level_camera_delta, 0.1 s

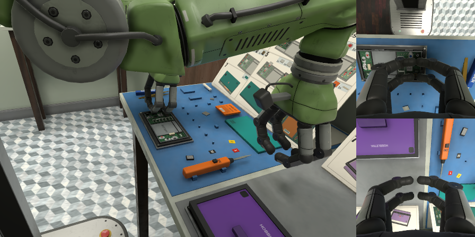R 200 265 321, 0 100 0, -38 0 92, 6, tips 18 -11 131, 18 11 131, -18 11 130, -18 -11 131. L -40 327 566, -16 98 -7, -38 1 92, 0, tips 19 7 130, 18 -7 130, -18 -10 131, -18 10 131. Base. Camera 350, 3 53 85, 100 -6 0

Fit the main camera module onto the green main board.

R500500500t500500500i500500500m500500501r500500500 L497502503501500501500t500499499i500501499m500504498r500496498 B500500500
